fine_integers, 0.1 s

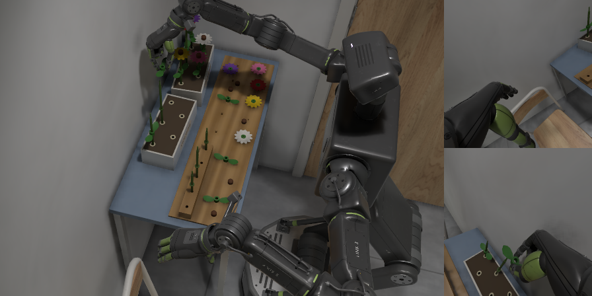R 644 -138 1091, -12 22 -97, 90 44 -1, 5, tips 15 31 125, 16 58 126, 7 45 64, -10 42 58, -22 41 53. L 382 448 1071, 0 0 -100, -100 0 0, 96, tips 15 12 123, 21 -106 124, 4 -106 125, -13 -107 122, -28 -104 102. Base. Camera 221 992 2254, 11 -60 -80, -97 -25 5
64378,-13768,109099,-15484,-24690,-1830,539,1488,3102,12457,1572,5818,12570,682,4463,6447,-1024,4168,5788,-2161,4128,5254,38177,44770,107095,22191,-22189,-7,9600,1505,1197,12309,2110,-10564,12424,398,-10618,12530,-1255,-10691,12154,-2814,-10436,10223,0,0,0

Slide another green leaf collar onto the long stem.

64573,-13806,109203,-15527,-24687,-1840,0,1567,4022,12218,1695,5011,12326,675,4412,6460,-1049,4189,5778,-2093,4075,5272,38184,44771,107089,22186,-22181,-4,9600,1501,1196,12309,2112,-10563,12425,398,-10617,12531,-1257,-10692,12153,-2817,-10435,10224,-7,-2,1
